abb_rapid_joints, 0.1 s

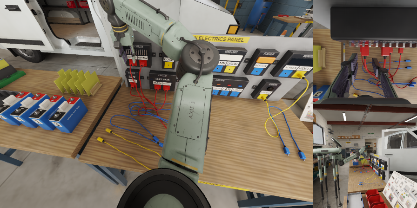R joints 15 115 -79 72 98 -99 59, 796 238 263, 26 1 -96, 1 -100 -1, 36. Torso joints 600. Base. Head 8 46. Camera 236 12 530, 69 10 -72, 15 -99 0
MoveAbsJ [15.2,115.4,-78.7,71.9,98.2,-99.5,59.0], vmax, fine, tool0;
g_MoveTo 36.2;
Set_torso [599.7];
Set_base [0.0,0.0,0.0];
Set_head [8.4,46.0];

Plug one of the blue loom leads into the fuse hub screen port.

MoveAbsJ [20.1,115.7,-72.6,81.8,99.8,-100.1,65.4], vmax, fine, tool0;
